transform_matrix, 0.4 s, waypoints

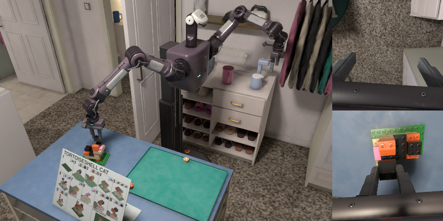R -174 -679 1004, 0 0 -100, -93 -38 0, 30. L 491 322 1198, 0 0 -100, 0 100 0, 110. Base. Camera 883 -1459 2036, -48 67 -57, 82 57 -3
right matrix: 0.379 -0.926 0.002 -0.174 -0.926 -0.379 0.000 -0.679 0.001 -0.002 -1.000 1.004; gripper: 0.030
left matrix: -1.000 0.001 0.000 0.491 0.001 1.000 -0.003 0.322 0.000 -0.003 -1.000 1.198; gripper: 0.110
base: 0.000 0.000 0.000

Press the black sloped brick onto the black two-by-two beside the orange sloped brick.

right matrix: 0.381 -0.925 0.001 -0.175 -0.925 -0.381 -0.002 -0.680 0.002 0.000 -1.000 1.001; gripper: 0.000
left matrix: -1.000 0.001 0.000 0.491 0.001 1.000 -0.002 0.322 0.000 -0.002 -1.000 1.198
